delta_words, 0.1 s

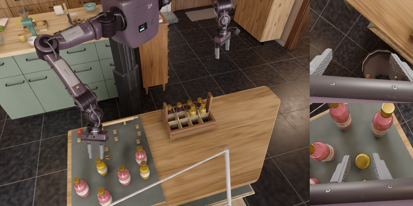R -316 901 554, -5 87 -50, -99 0 10, 42. L 386 787 1203, 13 99 -11, -67 0 -75, 110. Base. Camera 1070, -3 71 70, 100 5 0

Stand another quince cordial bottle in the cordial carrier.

R down 28 tipaway 0 L right 0 B500500500
